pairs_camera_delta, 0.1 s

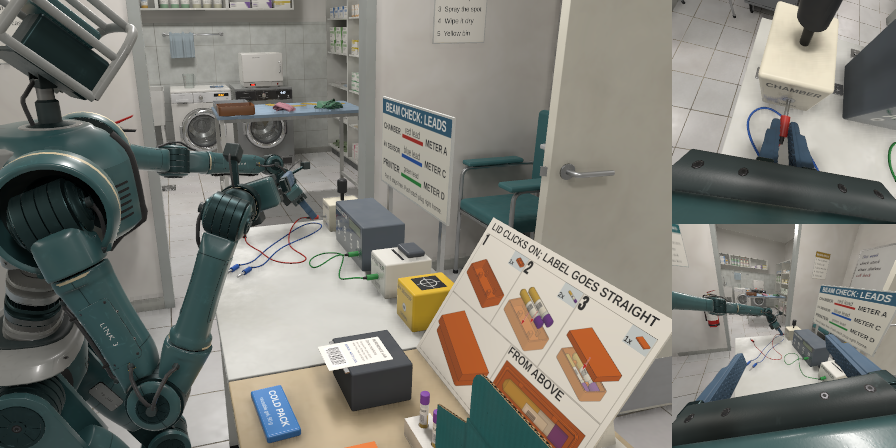R -141 -67 1010, 9 -27 96, 94 -28 -17, 110. L -77 -32 1757, 57 71 41, 27 31 -91, 12. Base. Camera 611, -1 -94 -33

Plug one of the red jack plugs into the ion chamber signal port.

R: position x=+0 y=+0 z=+0 | L: position x=+3 y=-1 z=+1 rotation rx=+0.1 ry=+0.0 rz=-0.3 grip=-12
